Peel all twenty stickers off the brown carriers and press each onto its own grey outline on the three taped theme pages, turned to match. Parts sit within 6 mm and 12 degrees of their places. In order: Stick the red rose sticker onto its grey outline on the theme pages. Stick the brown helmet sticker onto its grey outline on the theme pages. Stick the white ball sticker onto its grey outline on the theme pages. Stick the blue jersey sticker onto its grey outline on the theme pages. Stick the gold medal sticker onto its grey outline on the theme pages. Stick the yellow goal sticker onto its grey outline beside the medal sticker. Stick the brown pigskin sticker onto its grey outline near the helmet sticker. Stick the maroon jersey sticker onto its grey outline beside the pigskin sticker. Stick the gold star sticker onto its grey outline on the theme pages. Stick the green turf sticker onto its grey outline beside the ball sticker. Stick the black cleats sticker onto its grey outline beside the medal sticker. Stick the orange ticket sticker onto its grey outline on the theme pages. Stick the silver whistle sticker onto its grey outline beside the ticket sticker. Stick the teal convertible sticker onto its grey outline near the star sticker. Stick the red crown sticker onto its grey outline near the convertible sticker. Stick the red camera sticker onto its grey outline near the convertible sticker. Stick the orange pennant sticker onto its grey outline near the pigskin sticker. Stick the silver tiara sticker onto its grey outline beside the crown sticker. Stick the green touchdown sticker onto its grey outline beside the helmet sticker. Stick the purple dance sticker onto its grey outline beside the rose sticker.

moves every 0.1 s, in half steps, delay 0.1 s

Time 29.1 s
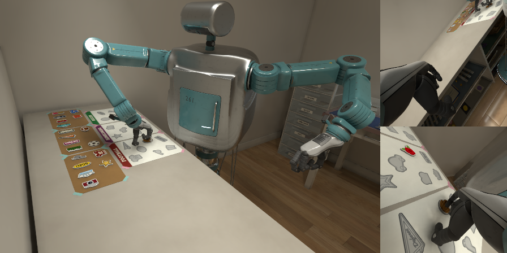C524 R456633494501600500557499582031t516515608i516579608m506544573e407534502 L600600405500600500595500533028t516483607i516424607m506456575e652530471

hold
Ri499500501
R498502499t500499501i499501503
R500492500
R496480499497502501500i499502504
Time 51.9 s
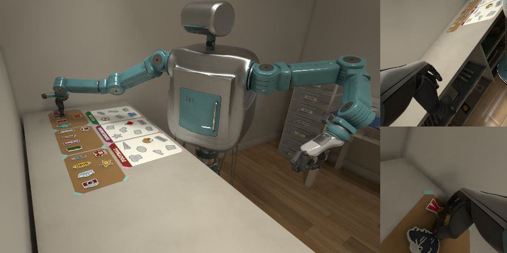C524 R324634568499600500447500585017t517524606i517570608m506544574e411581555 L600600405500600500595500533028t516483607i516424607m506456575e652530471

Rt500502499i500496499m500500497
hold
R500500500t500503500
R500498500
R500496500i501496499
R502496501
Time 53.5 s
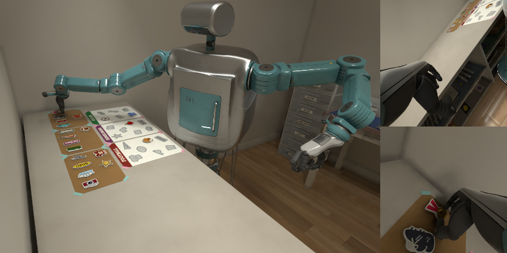C524 R325631569499600500447500585016t517525607i517569608m506544567e412581557 L600600405500600500594500533028t516483607i516424607m506456575e652530471

R500478500
R511476504500502500500t501511496i502489496m500501498
R535478510500506500500
R564482518500510500500t501512495i502488495e542528555
R589482525501514498500e558538558
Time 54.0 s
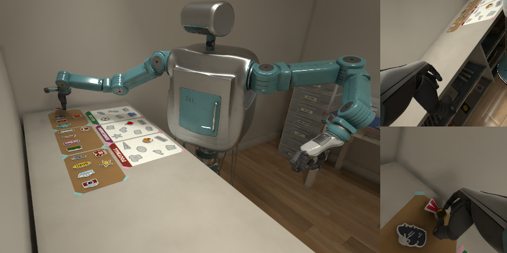C524 R330625570499600500449500586017t517525607i518569608m506545565e414582561 L600600405500600500594500533028t516483607i516424607m506456575e652530471

R602484529501518498500t501513495i502487495m500500498e567544551
R606488531501518498500e570544543
R606492531501518498500e572540538
R606494531501518498500e574536532
R602498529499518497500e572532525
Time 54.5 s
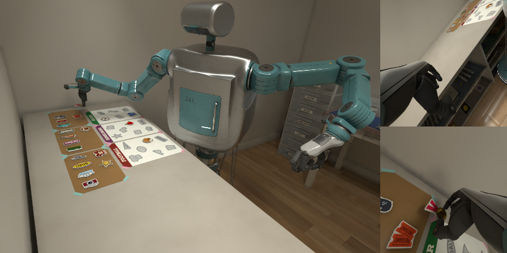C524 R357622578499600501463499593017t517525607i518569608m506545563e432594575 L600600405500600500594500533028t516483607i516424607m506456575e652530471

R596502527499516497500e571524522
R593506526501516498500e568486560
R591508525501516498500e566446591
R589510525499516497500e564440584
R579510521499514497500e562462553
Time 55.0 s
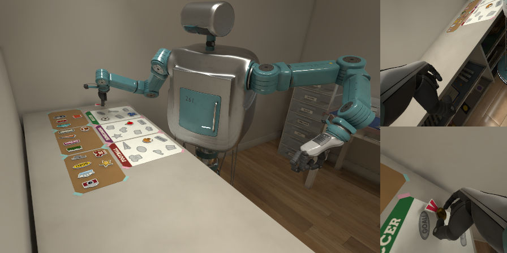C524 R383622585499600501477499597017t517525607i518569608m506545563e452593589 L600600405500600500595500533028t516483607i516424607m506456575e652530471

R570512518499512497500e557480531
R550512513498508499500e545492516
R533510509500506500500
R518506504
hold
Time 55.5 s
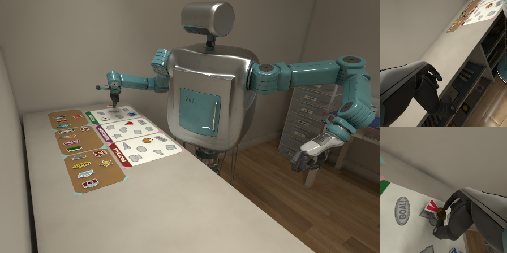C524 R397625589499600500485500599017t517525607i518569608m506545563e465588597 L600600405500600500594500533028t516483607i516424607m506456575e652530471

hold
hold
hold
R500512500499500497500
R499522502
R499528502
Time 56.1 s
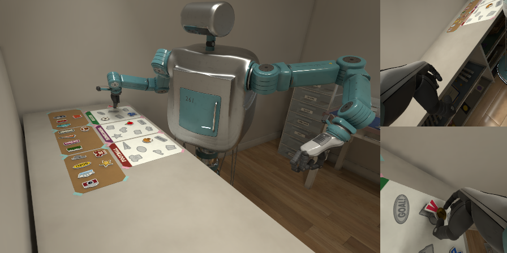C524 R398627589500600500485500599017t517525607i518569608m506545563e466588597 L600600405500600500594500533028t516483607i516424607m506456575e652530471

R500528500
R501524498
R500522500
R500518500
R500512500
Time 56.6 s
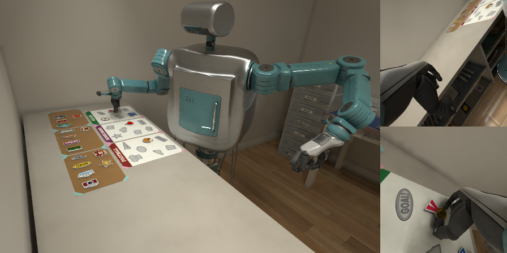C524 R398633589501600500485500599017t517525607i518569608m506545563e467590595 L600600405500600500594500533028t516483607i516424607m506456575e652530471

R500510500
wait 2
R500508500t501507498i500493498
R500506500t500501500i500499500
Rt500499500i500501500
R500502500t500498500i500502500
R500498500t500497500i500503500
R500490500t500496500i500503500
R501486503i500503500m500499503
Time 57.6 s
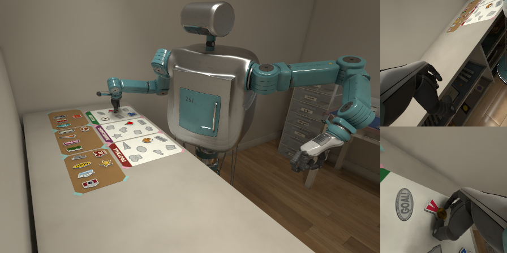C524 R398633589500600500485500599020t517523606i518571608m506545563e467590595 L600600405500600500595500533028t516483607i516424607m506456575e652530471

R500486511i499502500m500500506
R498496529m500500506e509486512
R498506542m500500506e515486512
R500512532m500499505e513492506
R500512511m500499504
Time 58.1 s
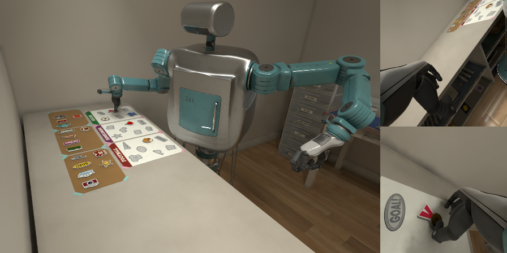C524 R397632595501600500485500599024t517520606i517573608m506544570e469588597 L600600405500600500594500533028t516483607i516424607m506456575e652530471

R500508500m500500503
hold
R500498500
R498492499
R484492497
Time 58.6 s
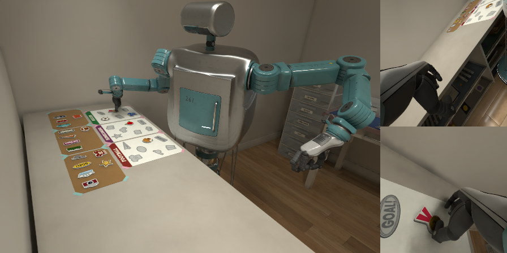C524 R397632596501600500485500599024t517520606i517574608m506544574e469588597 L600600405500600500594500533028t516483607i516424607m506456575e652530471

R470498494
R476506496
R490512499
hold
hold
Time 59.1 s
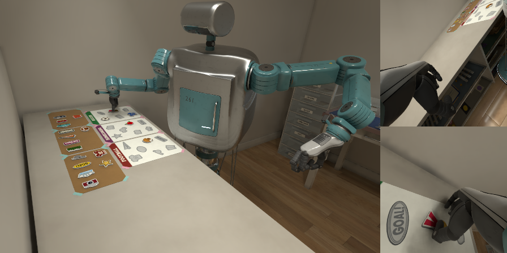C524 R393633595501600500485500599023t516520606i517574608m506544574e465588596 L600600405500600500595500533028t516483607i516424607m506456575e652530471

R500498500
R498492499
R484492499
R470498496
R476506496
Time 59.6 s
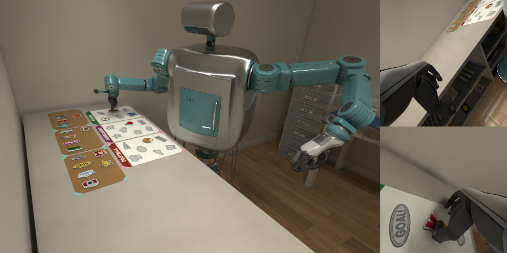C524 R390632595501600500485500599024t517520606i517574608m506544574e461588596 L600600405500600500594500533028t516483607i516424607m506456575e652530471

R492512499
R500508500
hold
hold
R502492501t500502501i500497500
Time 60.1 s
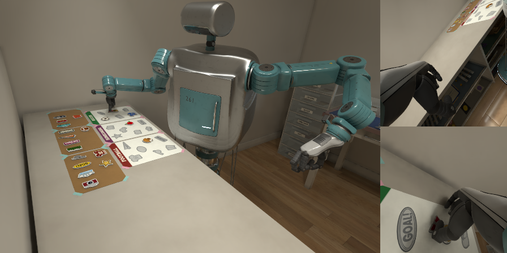C524 R388633595500600500485500599023t516520606i517574608m506544574e460589595 L600600405500600500594500533028t516483607i516424607m506456575e652530471

R500480494500498500500t500504501i500496500
R497478461500482500500e494488506
R494484420500460500500t500503499i500498499m500500499e491488507
R496486384500438500500t500500499i500499500m500499500e489488507
R499488362500422500500t500500499i500497499e483486505
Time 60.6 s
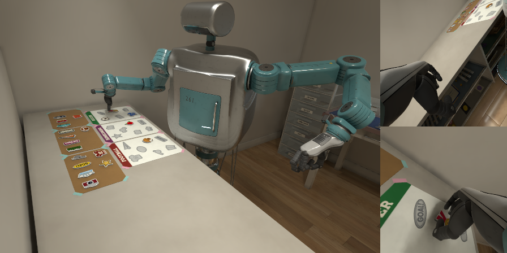C524 R388629583500600500465500594017t517524606i517570607m506544574e459587596 L600600405500600500594500533028t516483607i516424607m506456575e652530471

R503488353500416500500t500504499i501493498m500500497e473484503
R505490353498414499500t500500501i500501501m500501500e461480501
R504492355498414499500m500500501e452478498
R505492358498414499500e442476490
R509492359498414499500e436476484
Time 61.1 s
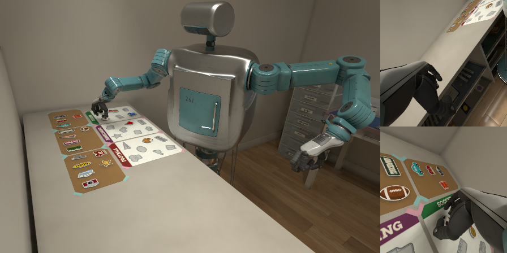C524 R389626540500600501406500535017t517524607i517569608m506543574e447581596 L600600405500600500594500533028t516483607i516424607m506456575e652530471

R510494362498412499500e433474479
R509496365498412499500e429470473
R511496370498414499500e423462467
R512496373498414499500e419456459
R516498376498414499500e418446450
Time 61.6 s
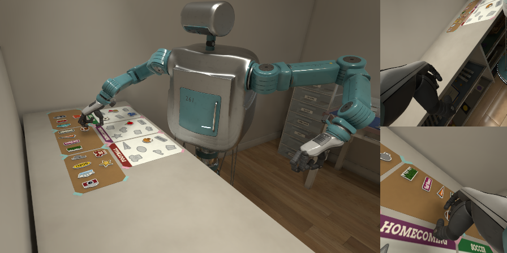C524 R392625508500600502407501464017t517524607i517570608m506543574e431574590 L600600405500600500595500533028t516483607i516424607m506456575e652530471

R517500383496418499500e417434439
R517500391496422499500e414406425
R513498409498432499500e417368405
R509498427497444501500e433350390
R512500436498450499500e455380385
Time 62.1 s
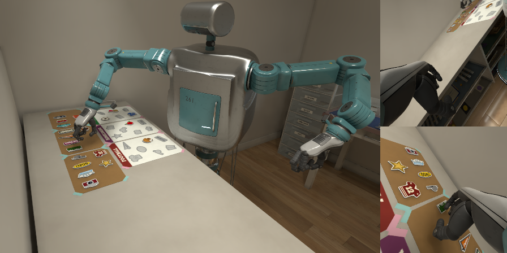C524 R396625480499600501452501412017t517524607i517570608m506543574e407550571 L600600405500600500594500533028t516483607i516424607m506456575e652530471

R515502433499448497500
R519504422498438499500
R522504412498430499500
R527504405498424499500
R529504404498420499500e545472317
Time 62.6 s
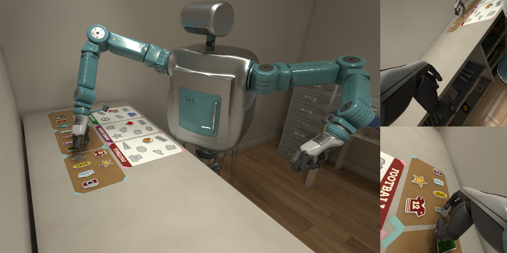C524 R401626460500600500507500400017t517524607i517570608m506543574e401523533 L600600405500600500594500533028t516483607i516424607m506456575e652530471

R533506418500426500500e535512376
R533508442500440500500e515534433
R528508469500458500500e502528471
R521504488500472500500e501518492
R513502498
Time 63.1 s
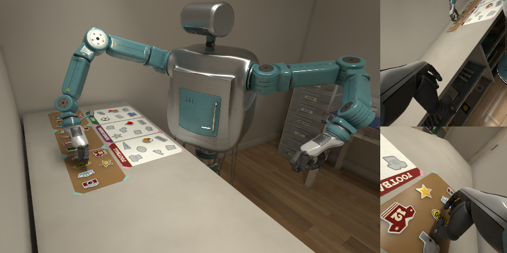C524 R409628444499600500559501419017t517524607i517570608m506543574e409524503 L600600405500600500594500533028t516483607i516424607m506456575e652530471

R506500502498496499500
hold
hold
hold
R500508500
R500520500501502498500
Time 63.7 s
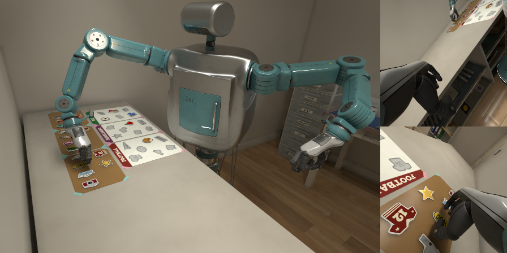C524 R410628444500600500562500421017t517524607i517570608m506543574e408525504 L600600405500600500594500533028t516483607i516424607m506456575e652530471

R500524500e494524500
R502520501e492522504
R502514501e494516506
R500512500e494516504
Re496510505
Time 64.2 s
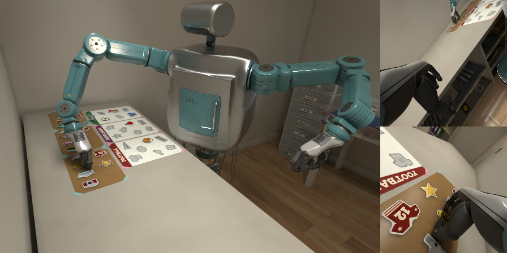C524 R410633444500600500561500421017t517524607i517570608m506543574e407530504 L600600405500600500594500533028t516483607i516424607m506456575e652530471

hold
hold
hold
Rt501506500i500494500
Rt501511500i501490500
Rt501504499i501496499m500500499
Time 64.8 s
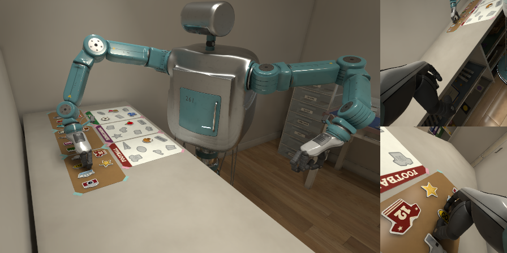C524 R410634444500600500561500421013t517527607i517567608m506543574e406531505 L600600405500600500594500533028t516483607i516424607m506456575e652530471

Rt501505497i501496497m500500497
R500500500t501505497
R500496500t501507497i501494497m500500497
R500492500i501494498m500500497
R501490498t500508497i501492497m500500497
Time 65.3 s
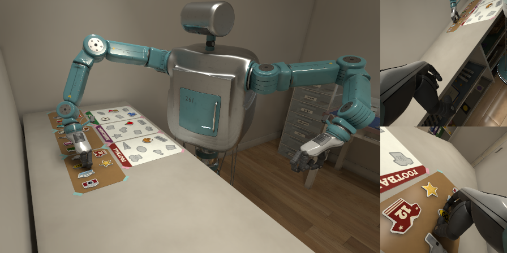C524 R410634445500600500561500421010t518529606i518565607m506543571e406531505 L600600405500600500595500533028t516483607i516424607m506456575e652530471

R501490498t500509496i501491496m500500497
R499490497t500510496i501490496m500500497e496498511
R498486499t500511495i502490495m500500497
R498482499t500512495i502489495
R500478500t500513494i502489494m500501498
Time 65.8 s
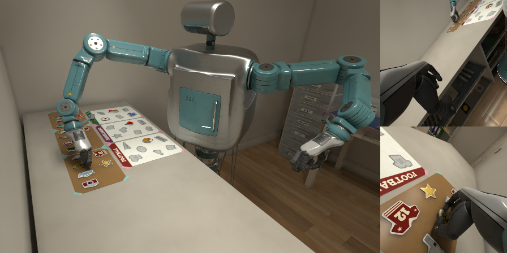C524 R410631444500600500561500421003t518533605i518560606m506543566e406530506 L600600405500600500594500533028t516483607i516424607m506456575e652530471

R500476500t501507497i501495498
R497476514500504500500t500492504i499505505m500500509
R494482536500508500500t500492503i499503504
R494492530500508500500t500495503i499505504m500498505
Rm500500502
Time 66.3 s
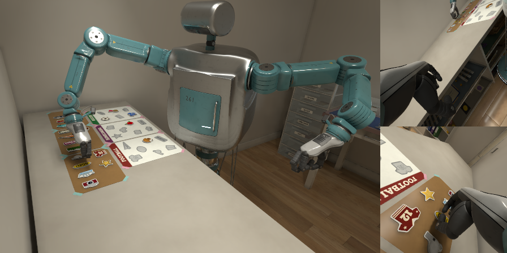C524 R409625449500600500558500418001t518534605i519557607m507543573e405525511 L600600405500600500595500533028t516483607i516424607m506456575e652530471

R500502500t499500501
R500500500t499497501i499503500
Rt499492501i499508500
Rt499490501i498511500
R501500498t500491501i499509500
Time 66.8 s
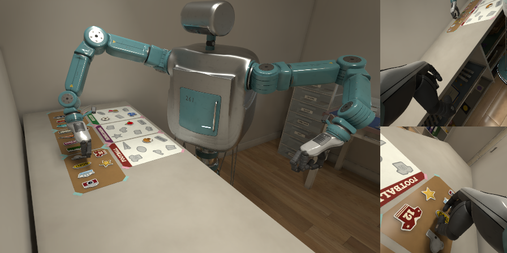C524 R409626449500600500557500418008t517530607i518564608m507543574e405524512 L600600405500600500595500533028t516483607i516424607m506456575e652530471

hold
Rt500498500
Rt500499499
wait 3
R500470500
R500438500
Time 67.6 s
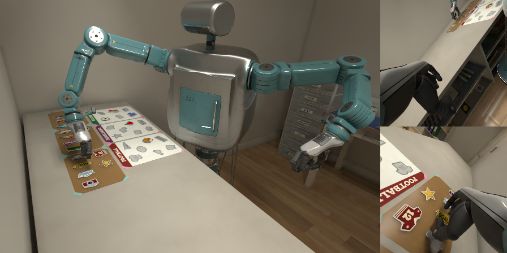C524 R409626449500600500557500418019t517523606i517571608m507543574e405524512 L600600405500600500594500533028t516483607i516424607m506456575e652530471

R500414500e511444529
R500404500e510448539
R500404500e511452542
R500412500502500501500e510462539
R500430500e508472530
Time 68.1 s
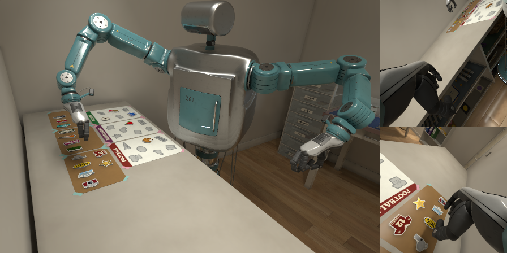C524 R409604449500600500557500418019t517523606i517571608m507543574e408511520 L600600405500600500595500533028t516483607i516424607m506456575e652530471

R500450500e505482521
R500472500
R500486500
R500494500
hold
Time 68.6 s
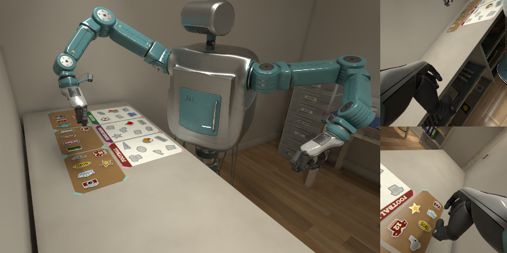C524 R409592449500600500557500418019t517523606i517571608m507543574e409506525 L600600405500600500594500533028t516483607i516424607m506456575e652530470

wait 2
R498500499
R494496498496504501500
R484490497487510500500
R472482496479518499500e495502539
R460474499472526501500e495504551
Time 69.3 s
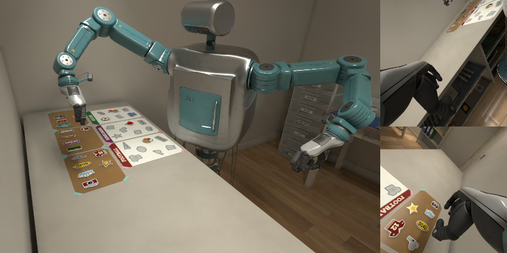C524 R408590448500600496554497416019t517523606i517571608m507543574e409506527 L600600405500600500595500533028t516483607i516424607m506456575e652530470

R451468500468532501500e491512567
R441466505464540500500e492518578
R434468513462548499500e492530584
R431478522465554498500e494544591
R434490532470558496500e494560589
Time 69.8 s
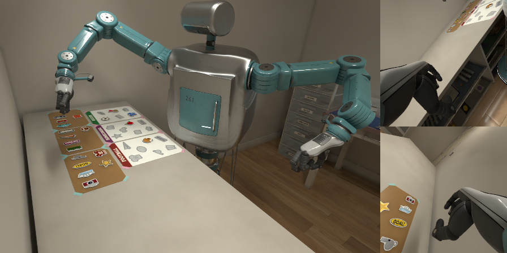C524 R393582448493594467524470408019t517523606i517571608m507543574e407510546 L600600405500600500594500533028t516483607i516424607m506456575e652530471

R446510540477558492500e496574583
R465526541486556487500e498588573
R479542537495550485500e499598557
R491548526504540489500e501604540
R511552512511526487500e499606516
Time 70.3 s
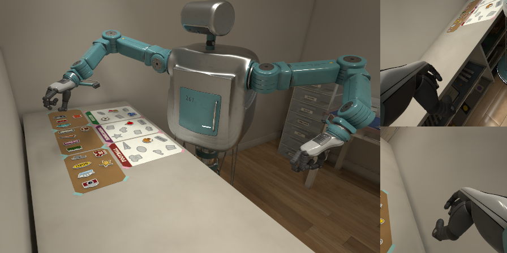C524 R380585458481588457474454415019t517523606i517571608m507543574e406531566 L600600405500600500595500533028t516483607i516424607m506456575e652530470

R539554499518512485500e499604497
R567552485522500484500e497598473
R591544470524486485500e495588460
R607534465526474486500
R615522468525464488500
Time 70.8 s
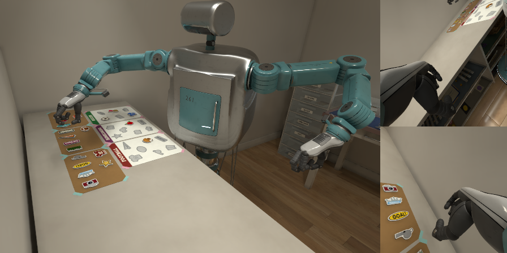C524 R394599457490596474462472412019t517523606i517571608m507543574e405558564 L600600405500600500595500533028t516483607i516424607m506456575e652530471

R616508471523458493500
R610500477520456496500
R596494485517458500500
R581492492514462503500
R565490497512468502500
